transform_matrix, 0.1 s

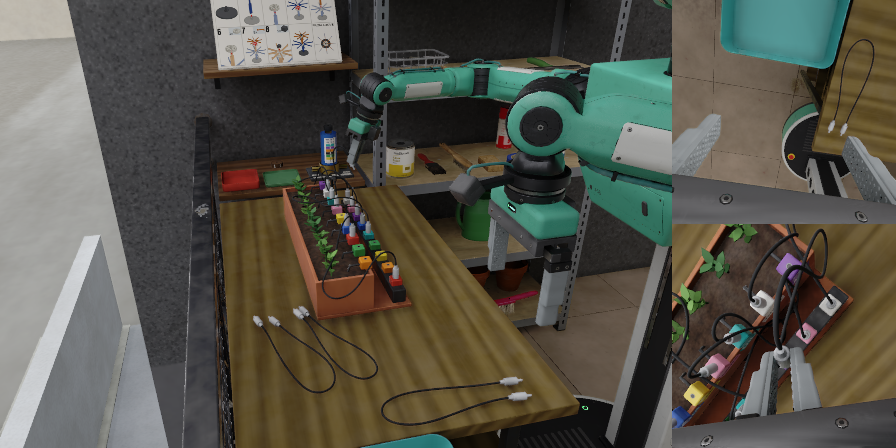R 568 -554 1037, 30 -11 -95, -64 -75 -12, 13. L 580 380 1201, 0 0 -100, 0 -100 0, 110. Base. Camera 902 882 1569, -17 -88 -45, -98 20 -2
right matrix: 0.704 -0.645 0.299 0.568 -0.647 -0.755 -0.105 -0.554 0.293 -0.119 -0.949 1.037; gripper: 0.013
left matrix: 1.000 0.000 -0.001 0.580 0.000 -1.000 0.001 0.380 -0.001 -0.001 -1.000 1.201; gripper: 0.110
base: 0.000 0.000 0.000

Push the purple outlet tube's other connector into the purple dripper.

right matrix: 0.693 -0.592 0.411 0.604 -0.562 -0.801 -0.206 -0.594 0.451 -0.088 -0.888 1.031; gripper: 0.000
left matrix: 1.000 0.000 -0.001 0.580 0.000 -1.000 -0.001 0.380 -0.001 0.001 -1.000 1.201
